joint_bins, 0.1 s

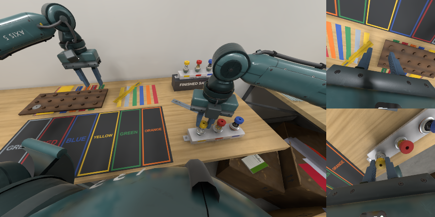R joints 92 26 -80 114 96 -100 -91, 364 -54 86, 0 -1 -100, 0 -100 1, 24. L joints 124 73 -110 100 -78 101 -128, 417 404 142, 1 -1 -100, -42 91 -1, 43. Torso joints 256. Base. Head 15 45. Camera 108 21 386, 68 18 -71, 26 -97 0

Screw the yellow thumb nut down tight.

131 128 126 127 130 130 167 1 128 128 128 128 128 128 128 99 127 128 128 128 128 128
